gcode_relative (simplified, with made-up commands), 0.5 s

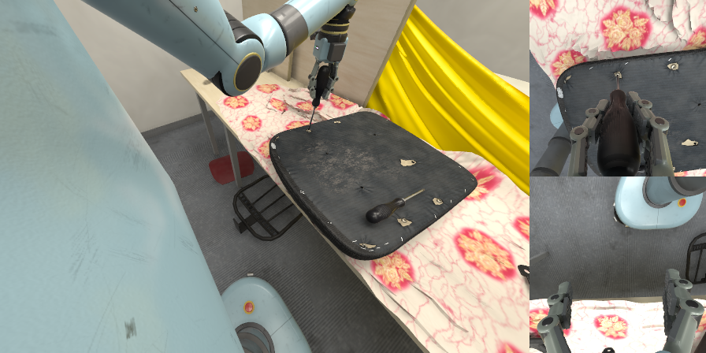R 217 -242 854, 0 0 -100, 0 100 0, 104. L 549 420 948, -1 -1 -100, 93 -36 -1, 22. Camera 113 63 1216, 35 52 -78, 83 -55 0

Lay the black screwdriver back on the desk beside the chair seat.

T2 G91 G1 X-0.5 Y-0.5 Z-1.1 A0.0 B0.0 C-4.3 S13.6
